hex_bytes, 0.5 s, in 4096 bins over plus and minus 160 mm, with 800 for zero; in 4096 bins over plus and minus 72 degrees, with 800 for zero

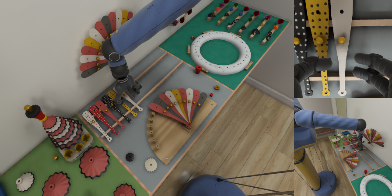R -164 792 474, -1 100 0, 74 0 67, 40, tips 0 -32 159, 15 30 160, -15 31 160. Base. Camera 1590, -6 86 51, 100 8 0

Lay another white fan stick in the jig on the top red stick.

86D7E88E97F37FE80ED7780085D7F8800787801800786800800800800
